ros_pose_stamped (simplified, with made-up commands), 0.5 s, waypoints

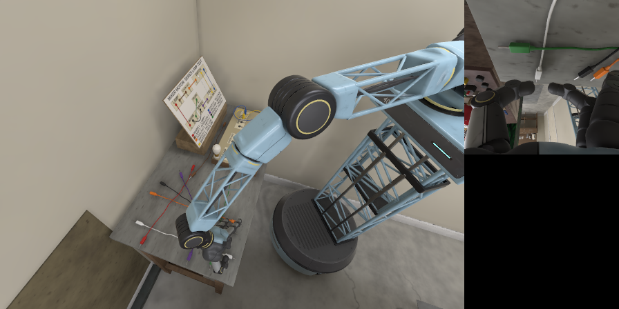R 733 150 840, -42 14 -90, -43 -90 7, 22, tips 0 -24 158, 30 122 159, 0 22 160, -30 123 158. Base. Camera 820 333 1732, -20 -58 -79, -96 26 6
pose: {position: {x: 0.7330, y: 0.1497, z: 0.8402}, orientation: {x: -0.948, y: 0.222, z: 0.228, w: 0.018}}
gripper: {position: 0.0225}
thumb: {thumb_x: 0.0000, thumb_y: -0.0242, thumb_z: 0.1581}
index: {index_x: 0.0303, index_y: 0.1222, index_z: 0.1592}
middle: {middle_x: 0.0000, middle_y: 0.0215, middle_z: 0.1601}
ring: {ring_x: -0.0303, ring_y: 0.1234, ring_z: 0.1583}
base: {forward: 0.0000, left: 0.0000, turn_left: 0.000}

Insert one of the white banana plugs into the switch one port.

pose: {position: {x: 0.7317, y: 0.1516, z: 0.8049}, orientation: {x: -0.947, y: 0.223, z: 0.229, w: 0.021}}
thumb: {thumb_x: 0.0000, thumb_y: -0.0250, thumb_z: 0.1583}
index: {index_x: 0.0303, index_y: 0.1256, index_z: 0.1559}
middle: {middle_x: 0.0000, middle_y: 0.0222, middle_z: 0.1600}
ring: {ring_x: -0.0303, ring_y: 0.1250, ring_z: 0.1567}
base: {forward: -0.0006, left: 0.0000, turn_left: 0.000}
